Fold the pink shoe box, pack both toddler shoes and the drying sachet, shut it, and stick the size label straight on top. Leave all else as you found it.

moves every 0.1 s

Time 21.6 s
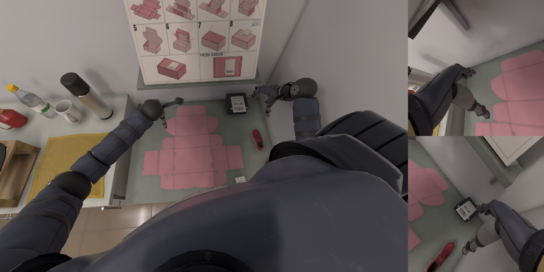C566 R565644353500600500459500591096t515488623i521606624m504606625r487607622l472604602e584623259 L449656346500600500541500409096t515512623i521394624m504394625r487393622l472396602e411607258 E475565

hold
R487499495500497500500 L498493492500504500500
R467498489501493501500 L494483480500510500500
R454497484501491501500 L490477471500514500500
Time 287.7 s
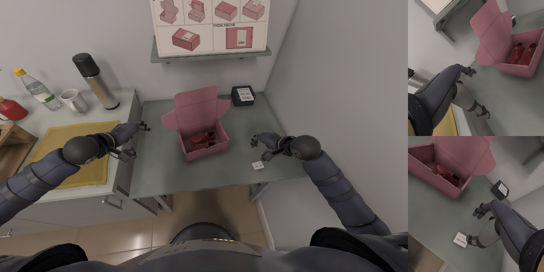C555 R560643327498600502469498595053t515513624i524581626m507581626r490540566l479539560e608616239 L438626331508597522472524407096t515513623i524394624m506394625r490460566l478461560e371590240 E497554

R521513488
hold
hold
hold
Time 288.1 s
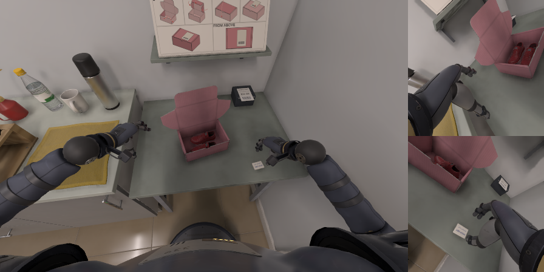C555 R564645325500600500469500595053t515513624i524581626m507581626r490540566l479539560e611614234 L438626331508597522472524407096t515513623i524394624m506394625r490460566l478461560e371590240 E497554

R500516500500498500500
R501533500500496500500
R501538500500496500500
R500535500500496500500
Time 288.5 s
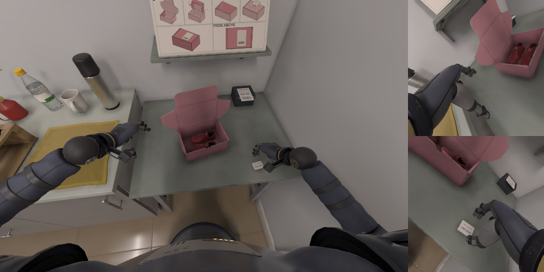C555 R564658326500600500464500593053t515513624i524581626m507581626r490540566l479539560e609615232 L438626331508597522472524407096t515513623i524394624m506394625r490460566l478461560e371590240 E497554

R500530500
R500523500
R500512499
hold
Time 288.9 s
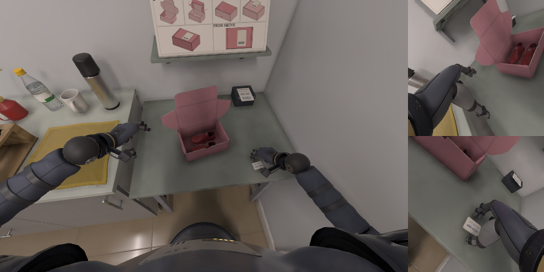C555 R564666326500600501463499593052t515513624i524581626m507581625r490540566l479539560e608616231 L438626331508597522472524407096t515513623i524394624m506394625r490460566l478461560e371590240 E497554

hold
Rt500505500i500496500m500496500
Rt500513500i500488500m500488500
Ri500488500m500488500
Rt500512500i499487500m500488500
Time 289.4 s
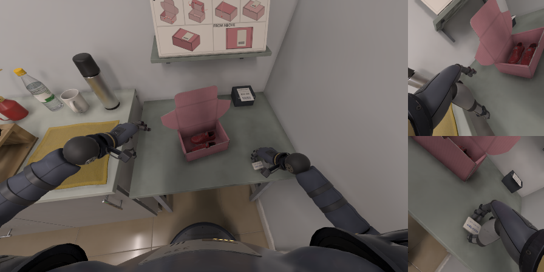C555 R564666326500600500463500593036t515520625i524571626m507571625r490540566l479539560e608616231 L438626331508597523472524407096t515513623i524394624m506394625r490460566l478461560e371590240 E497554

Rt500511500i499488500m500488500
Rt500503499i499498499m500500499
Rt501507498i499498498m499500498r500500498l500500498
Rt501511497i499497498m499500498r500500497l501500497
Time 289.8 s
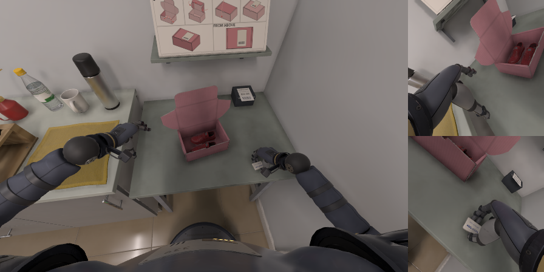C555 R564666326500600500463500593032t515520625i524568626m506568625r490540566l479539559e608616231 L438626331508597522472524407096t515513623i524394624m506394625r490460566l478461560e371590240 E497554

Rr500500497
Rt501512498i500494499m500496499r500500497l501501497
Rr500500497
Rr500500497l500500498
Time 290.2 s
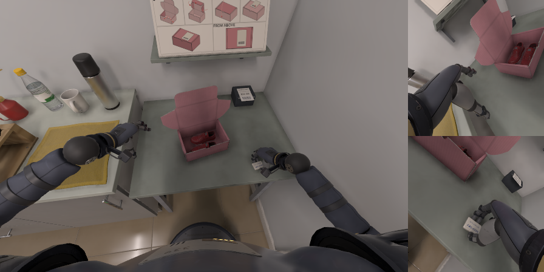C555 R564666326500600500463500593031t515522624i524568625m506567625r490540561l479540555e608616231 L438626331508597522472524407096t515513623i524394624m506394625r490460566l478461560e371590240 E497554

Rr500500497l500500498
hold
Rr500501497l500501498
hold
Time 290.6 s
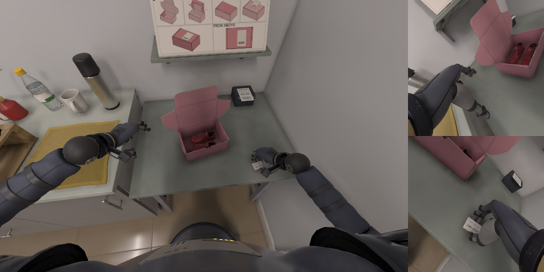C555 R564666326500600500463500593031t515522624i524568626m506567625r491541558l479541553e608616231 L438626331508597522472524407096t515513623i524394624m506394625r490460566l478461560e371590240 E497554

hold
R500485500r499501499l500501499
R498468501
R492461504500499500500
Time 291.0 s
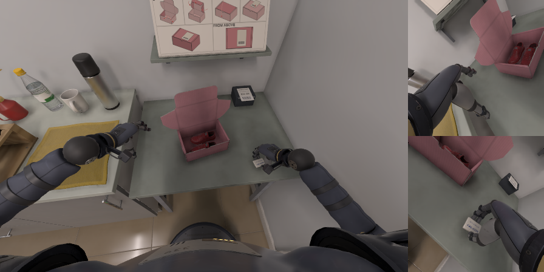C555 R563657326500600500463500593030t515522624i524568626m506567625r490542557l478542551e609615232 L438626331508597522472524407096t515513623i524394624m506394625r490460566l478461560e371590240 E497554

R484464505500497500500r500502499l500500499
R474468508500496500500
R466472510500495500500
R461478512500494500500
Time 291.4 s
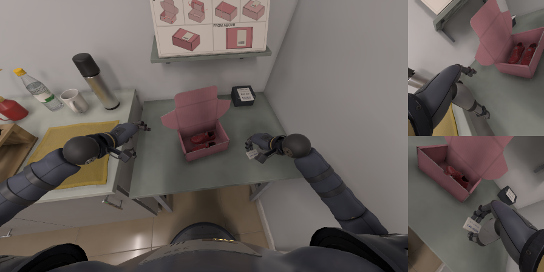C555 R551643330500600501457500590030t515522624i524568626m506567625r490543556l478542551e607616243 L438626331508597522472524407096t515513623i524394624m506394625r490460566l478461560e371590240 E497554

R458484513500493500500
R456491513500493500500
R455496513500493500500
R454498514500493501500
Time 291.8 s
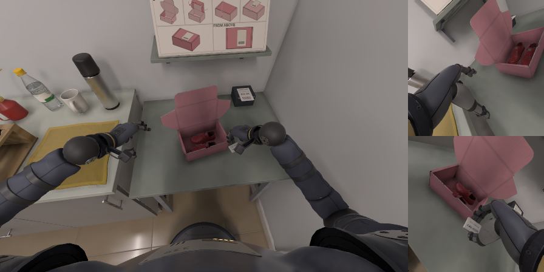C555 R531640336500600500447500585030t515522624i524568626m506567625r490543556l478542551e596621259 L438626331508597522472524407096t515513623i524394624m506394625r490460566l478461560e371590240 E497554

R454499514500493501500
R454500514500492500500
R453500514500492500500
R453500514500493500500
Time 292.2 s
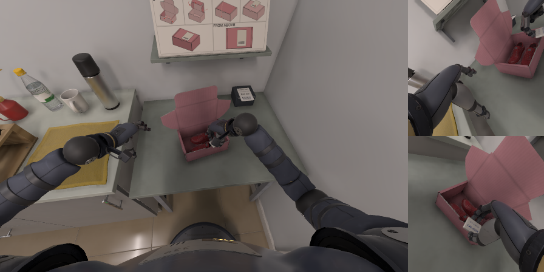C555 R510640342500600499438501578030t515522624i524568626m506567625r490543556l478542551e581622272 L438626331508597522472524407096t515513623i524394624m506394625r490460566l478461560e371590240 E497554

R454500513501493500500
R454499513501493501500
R457499513500493501500e475490525
R474499508e489490518
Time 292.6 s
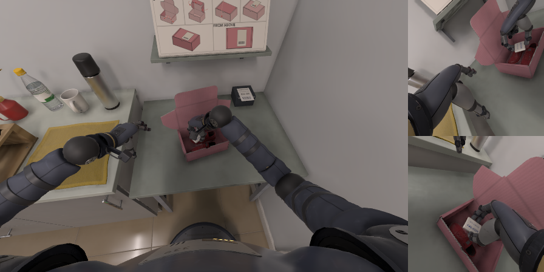C555 R491640348500600500430501571030t515522624i524568626m506568625r490543556l478542551e567619283 L438626331508597522472524407096t515513623i524394624m506394625r490460566l478461560e371590240 E497554

hold
R501500499
hold
hold
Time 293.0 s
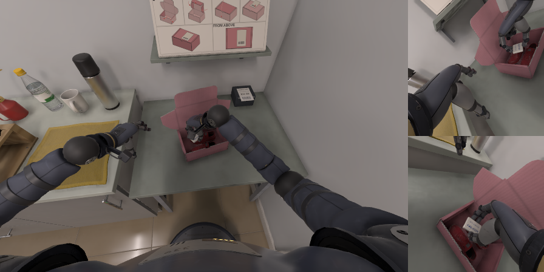C555 R491640348500600500430500571030t515522624i524568626m506567625r490543556l478542551e566619284 L438626331508597522472524407096t515513623i524394624m506394625r490460566l478461560e371590240 E497554

hold
R498515505e506496504
R496529508e506497504
R498531506e502501498
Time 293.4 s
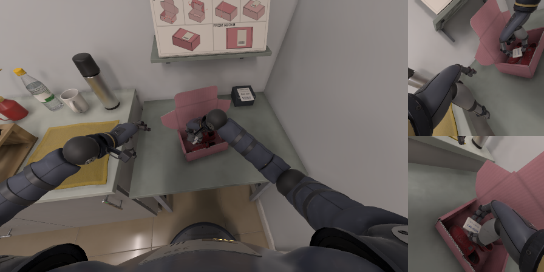C555 R490648350500600500430500572030t515522624i524568626m506568625r490543556l478542551e568618285 L438626331508597522472524407096t515513623i524394624m506394625r490460566l478461560e371590240 E497554

R499527502
R499520500
R499514499t500508499i499495499m500498500
R500507500501500500500t500503500i500498500m500499500
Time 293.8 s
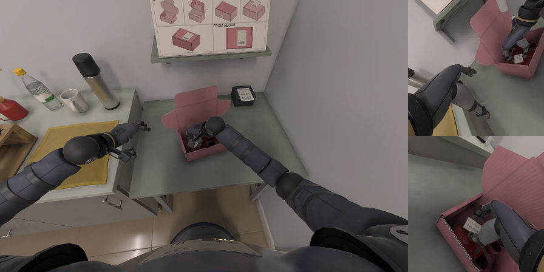C555 R490656350500600500430500572031t514522624i524568626m506568625r490543556l478542551e568619283 L438626331508597522472524407096t515513623i524394624m506394625r490460566l478461560e371590240 E497554

Rt500499500i500501500m500501500
Rt501498500i500502500m500502500
Rt501497500i500503500m500503500
Rt500496500i500504500m500504500
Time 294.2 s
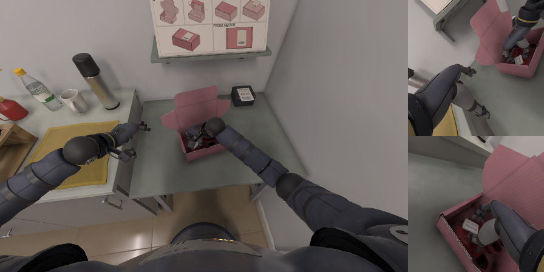C555 R490656350500600500430500572036t515519625i524571626m506571625r490543556l478542551e568619283 L438626331508597522472524407096t515513623i524394624m506394625r490460566l478461560e371590240 E497554

Rt500497500i500506500m500506500r500498504l500499504
Rl500499503
Rr500498507l501498505
Rm500501500r500500504l500500503
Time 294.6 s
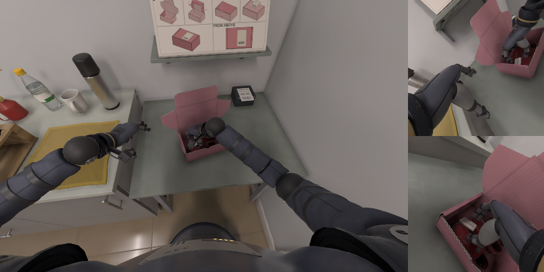C555 R490656350500600500430500572044t515517625i524576626m506576625r490541562l478540555e568619283 L438626331508597522472524407096t515513623i524394624m506394625r490460566l478461560e371590240 E497554

Rr500500504l500501503
Rl500500502
Rr500500502
hold
Rr500499501l501500501
Rr500499501
hold
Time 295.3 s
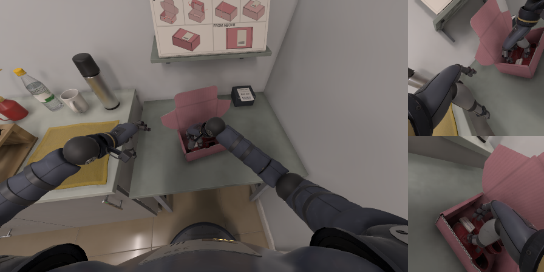C555 R490656350500600500430500572044t515517625i524577626m506576625r490540566l479540559e568619283 L438626331508597522472524407096t515513623i524394624m506394625r490460566l478461560e371590240 E497554

R500498500l500499501 L501500501500499499500t500496501i500507501m500504500
R500485500 L502497505499496496500t500488502i500514501m500512500
R501471500 L504495509498493493500t500487501i500513500
R504463500 L505493512498492492500t500487500i500511500m500511500
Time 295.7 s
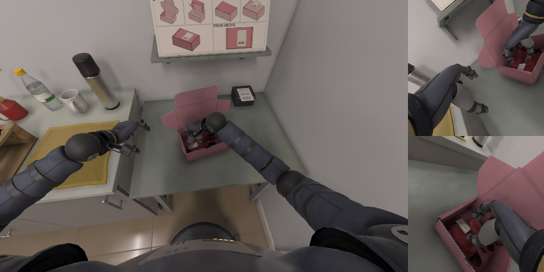C555 R490648350500600501430499572044t515517625i524577626m506576625r490540566l478539559e568618284 L440625334514597521481524405078t515500625i524409625m506405625r490460566l478461560e372593241 E497554

R509461500t500502500i499498500m500499500 L505493512497492491500t500490500i500512500m500512500
R519465503499502502500 L505494512497492491500t500488500i500513500m500512500
R530474507497504505500 L505494512498492492500t500487500i500511500m500512500
R540482512496506507500 L505494511497491492500t500490500i500505500m500507500
